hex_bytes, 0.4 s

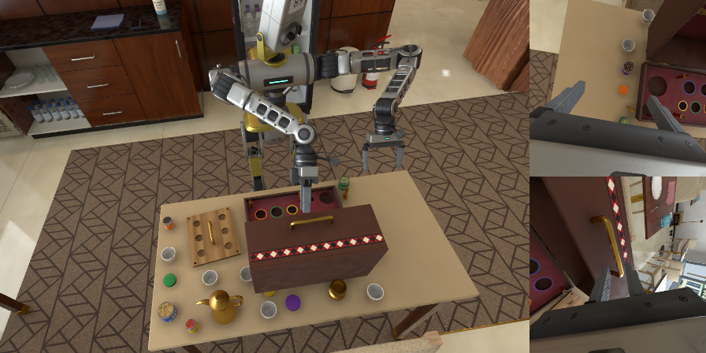R 83 743 496, -3 70 -71, 10 -70 -70, 27. L 389 847 739, 4 87 -49, -100 0 -7, 110. Base. Camera 1105, -4 77 64, 100 5 0

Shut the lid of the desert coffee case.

7FF8078FA800800800C1C800800800800800800000800800800
